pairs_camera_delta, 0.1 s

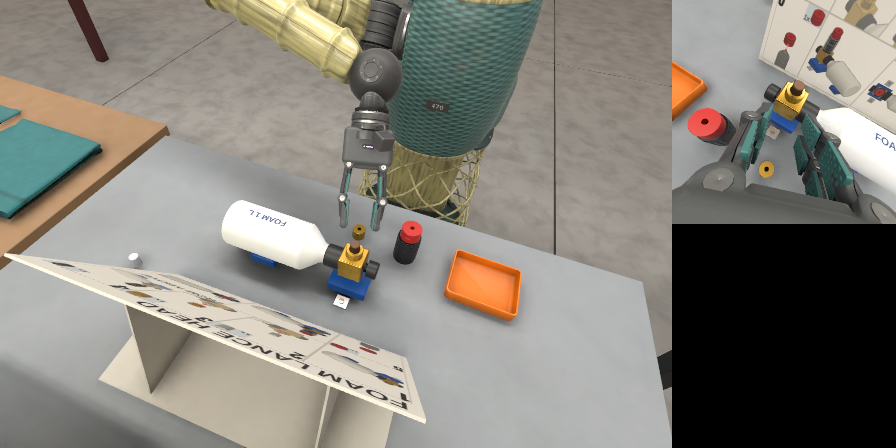R 42 -11 613, -10 98 14, -99 -10 4, 40. Camera 563, 4 -65 -76

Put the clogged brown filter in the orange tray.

position x=-5 y=+9 z=-51 rotation rx=-0.1 ry=+0.0 rz=+0.0
